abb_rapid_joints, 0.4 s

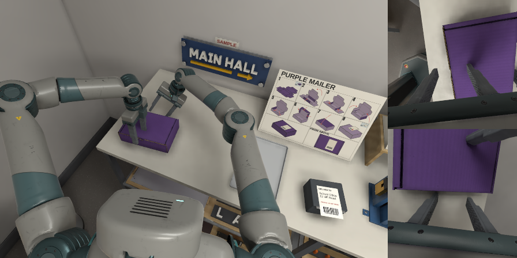R joints 88 -2 -92 41 116 -70 51, 752 151 44, -7 52 -85, 24 84 49, 70. L joints 114 34 -120 101 112 -76 -46, 587 203 83, -10 2 -99, 97 -23 -10, 72. Torso joints 646. Base. Camera -9 -68 924, 61 4 -79, 7 -100 1
T_ROB_R: MoveAbsJ [87.8,-2.2,-91.6,41.0,116.5,-69.7,50.7], vmax, fine, tool0;
T_ROB_R: g_MoveTo 70.5;
T_ROB_L: MoveAbsJ [114.3,34.2,-119.7,101.1,111.7,-75.9,-45.5], vmax, fine, tool0;
T_ROB_L: g_MoveTo 71.8;
Set_torso [646.0];
Set_base [0.0,0.0,0.0];

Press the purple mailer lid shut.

T_ROB_R: MoveAbsJ [87.7,-2.3,-91.6,40.7,116.5,-69.8,50.5], vmax, fine, tool0;
T_ROB_L: MoveAbsJ [113.7,34.1,-119.9,101.1,111.3,-75.5,-45.4], vmax, fine, tool0;
Set_base [0.0,0.1,0.0];
